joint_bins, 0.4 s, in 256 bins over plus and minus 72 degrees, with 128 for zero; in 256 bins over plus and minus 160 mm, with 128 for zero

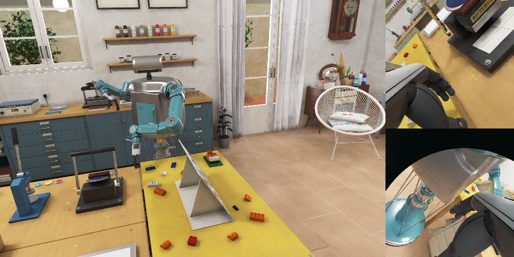R joints -54 41 89 136 129 -115 -74, 104 -399 290, 0 0 -100, 0 100 0, 96, tips 15 -12 123, 21 106 124, 4 106 125. L joints 61 30 -91 108 25 -103 122, 439 161 52, 0 0 -100, -73 -68 0, 44, tips 15 -17 124, 21 -76 125, 4 -76 125. Torso joints 336. Base. Camera 1407 1223 756, -80 -51 -33, -53 85 -5

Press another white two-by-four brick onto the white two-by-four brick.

128 128 128 128 128 128 128 255 128 128 128 128 128 128 128 128 128 128 128 128 128 128 128 128 118 128 128 128 128 128 128 128 128 128 128 143 119 131
